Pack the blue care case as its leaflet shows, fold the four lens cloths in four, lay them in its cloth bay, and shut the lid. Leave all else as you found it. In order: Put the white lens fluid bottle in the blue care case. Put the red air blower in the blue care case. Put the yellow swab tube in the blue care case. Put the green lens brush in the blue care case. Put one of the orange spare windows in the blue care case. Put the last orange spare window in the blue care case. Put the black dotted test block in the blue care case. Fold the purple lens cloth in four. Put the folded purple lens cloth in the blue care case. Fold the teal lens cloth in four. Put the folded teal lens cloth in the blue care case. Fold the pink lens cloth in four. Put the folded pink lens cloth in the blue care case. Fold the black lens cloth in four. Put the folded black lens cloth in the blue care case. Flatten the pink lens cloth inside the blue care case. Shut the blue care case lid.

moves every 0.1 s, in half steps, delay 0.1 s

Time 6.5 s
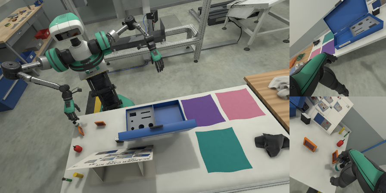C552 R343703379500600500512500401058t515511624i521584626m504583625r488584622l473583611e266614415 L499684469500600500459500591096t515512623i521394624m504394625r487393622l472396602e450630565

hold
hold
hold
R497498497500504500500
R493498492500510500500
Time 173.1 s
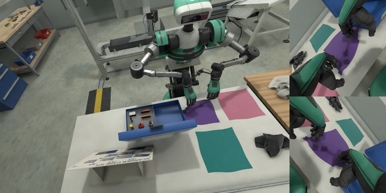C552 R556714402491598519541521411060t515509624i521584625m504584625r487584622l473587609e466651426 L595716409504598518522482596045t515483624i521423625m504423625r487423622l473421609e674676463

R502514509 L514496477494500502500
R502514509 L513496478493500501500
R502512509 L514496480493500501500
R502512509 L516496478493500501500
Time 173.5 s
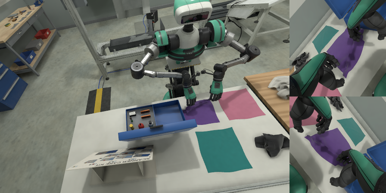C552 R557717403491598519541521411060t515509624i521584625m504584625r487584622l473587609e466652426 L598716404503599513522486597045t515483624i521423625m504423625r487423622l473421609e675675465

R502512509 L514496477491500502500
R502512509 L513498478491500502500
R501514507 L514498480494500502500
R501514504 L514496480494500502500
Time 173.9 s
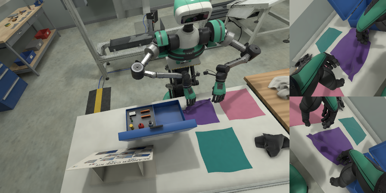C552 R557720405491598519541521411060t515509624i521584625m504584625r487584622l473587609e467654426 L601715399502600508522492597045t515483624i521423625m504423625r487423622l473421609e676674466

R501514504 L514496477493500501500
R500514503 L513496478493500501500
R500514503 L513496478493500501500
R501514502 L514496480493500501500
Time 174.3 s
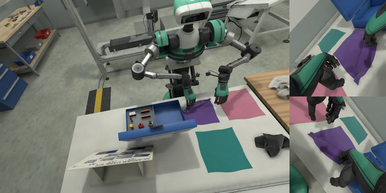C552 R557723406491598519541521411060t515509624i521584625m504584625r487584622l473587609e467655426 L604714395501600504523496597045t515483624i521423625m504423625r487423622l473421609e677673467

R501512502 L511498482494500502500
R500508500 L508498488
R500504500
hold
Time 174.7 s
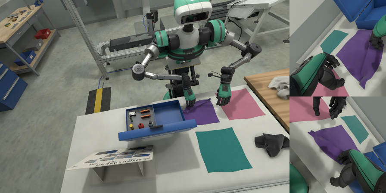C552 R558725406491598519541521411060t515509624i521584625m504584625r487584622l473587609e467656426 L606714391500600501523499597045t515483624i521423625m504423625r487423622l473421609e678673468

hold
R501502507
R505502515
R506502519i501501500
R507502520
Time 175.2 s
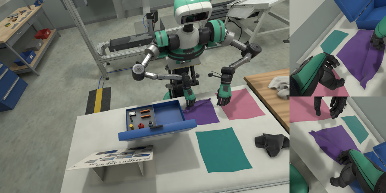C552 R558725408491598518541521411060t515509624i521584625m504584625r487584622l473587609e468656425 L606714391500600501523500597045t515483624i521423625m504423625r487423622l473421609e678673468

R505502522m500501500
R505502522
R507502520
R507502520i500500501
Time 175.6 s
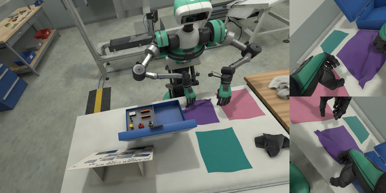C552 R559725411491598518541520411060t515509624i521585625m504585625r487584622l473587609e469657425 L606714391500600501523500597045t515483624i521423625m504423625r487423622l473421609e678673468

R507502520
R505502522
R505504522i500499500
R505504522
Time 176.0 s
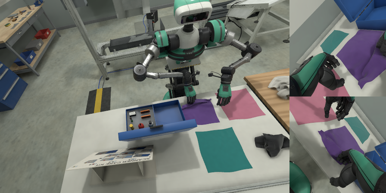C552 R561725415491598518541520411061t515509624i521585626m504585625r487584622l473587609e470658424 L606714391500600501523500597045t515483624i521423625m504423625r487423622l473421609e678673468

R507504523
R508502522
R507502520
R507502520
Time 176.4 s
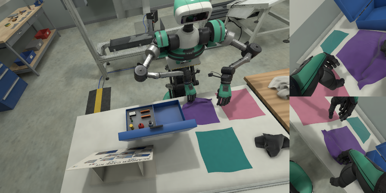C552 R562725419491598518541520411060t515509624i521584626m504585625r487584622l473587609e471658424 L606714391500600501523500597045t515483624i521423625m504423625r487423622l473421609e678673468

R504504520
R504504517
R502502511i501500499
hold
